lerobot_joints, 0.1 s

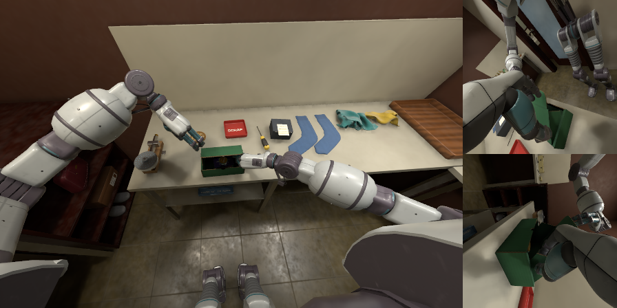R joints 25 55 -51 119 54 -14 -66, 550 -97 102, 78 22 -58, -13 97 19, 0, tips 20 50 151, 29 67 153, 6 69 153. L joints 59 47 -52 105 106 -87 -83, 543 137 241, 9 -18 -98, 63 77 -8, 80, tips 21 -8 153, 30 -108 155, 6 -109 155. Torso joints 562. Base. Camera 109 -6 733, 58 -5 -81, -9 -100 0
{"right_j1.pos": 25.4, "right_j2.pos": 55.3, "right_j3.pos": -51.2, "right_j4.pos": 119.1, "right_j5.pos": 54.4, "right_j6.pos": -14.3, "right_j7.pos": -65.9, "right_grip.pos": 0, "right_thumb_x.pos": 20.3, "right_thumb_y.pos": 49.8, "right_thumb_z.pos": 151.3, "right_index_x.pos": 28.9, "right_index_y.pos": 67.2, "right_index_z.pos": 153.3, "right_middle_x.pos": 6.3, "right_middle_y.pos": 69.2, "right_middle_z.pos": 153.0, "left_j1.pos": 58.5, "left_j2.pos": 47.1, "left_j3.pos": -51.7, "left_j4.pos": 105.1, "left_j5.pos": 106.2, "left_j6.pos": -86.7, "left_j7.pos": -82.7, "left_grip.pos": 67, "left_thumb_x.pos": 21.3, "left_thumb_y.pos": -7.8, "left_thumb_z.pos": 153.3, "left_index_x.pos": 29.9, "left_index_y.pos": -108.1, "left_index_z.pos": 154.6, "left_middle_x.pos": 5.8, "left_middle_y.pos": -108.8, "left_middle_z.pos": 154.6, "t1.pos": 562.4, "forward.pos": 0.0, "left.pos": 0.0, "turn_left.pos": 0.0}

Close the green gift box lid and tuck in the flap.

{"right_j1.pos": 25.8, "right_j2.pos": 55.3, "right_j3.pos": -51.6, "right_j4.pos": 118.9, "right_j5.pos": 54.9, "right_j6.pos": -14.4, "right_j7.pos": -66.0, "right_grip.pos": 0, "right_thumb_x.pos": 24.2, "right_thumb_y.pos": 62.9, "right_thumb_z.pos": 146.2, "right_index_x.pos": 28.8, "right_index_y.pos": 56.2, "right_index_z.pos": 148.7, "right_middle_x.pos": 6.5, "right_middle_y.pos": 64.4, "right_middle_z.pos": 151.1, "left_j1.pos": 62.3, "left_j2.pos": 41.4, "left_j3.pos": -54.9, "left_j4.pos": 102.0, "left_j5.pos": 106.9, "left_j6.pos": -91.1, "left_j7.pos": -83.4, "left_grip.pos": 67, "left_thumb_x.pos": 21.3, "left_thumb_y.pos": -7.7, "left_thumb_z.pos": 153.3, "left_index_x.pos": 30.0, "left_index_y.pos": -107.8, "left_index_z.pos": 154.6, "left_middle_x.pos": 5.8, "left_middle_y.pos": -108.7, "left_middle_z.pos": 154.6, "t1.pos": 562.5, "forward.pos": 0.0, "left.pos": -0.1, "turn_left.pos": 0.0}
